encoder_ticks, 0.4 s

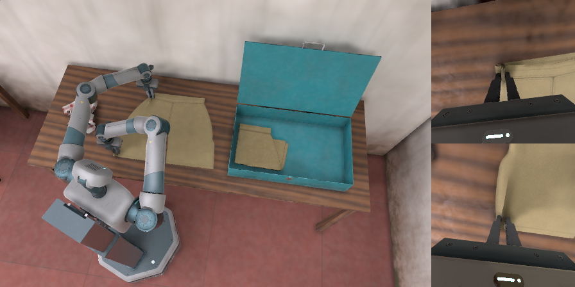R joints 111 -21 -105 103 105 -64 96, 329 233 815, 1 0 -100, 37 -93 0, 14. L joints 97 30 -106 64 101 -81 55, 757 274 816, 0 0 -100, 37 -93 0, 15. Torso joints 566. Base. Camera -66 -657 2601, 37 20 -91, 50 -87 1
3309,1812,851,3215,3243,1315,3140,14,3154,2389,840,2782,3196,1122,2670,15,566,0,0,2048

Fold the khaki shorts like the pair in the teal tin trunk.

3305,1818,847,3221,3241,1317,3138,5,3150,2381,842,2772,3196,1123,2667,6,565,0,0,2048
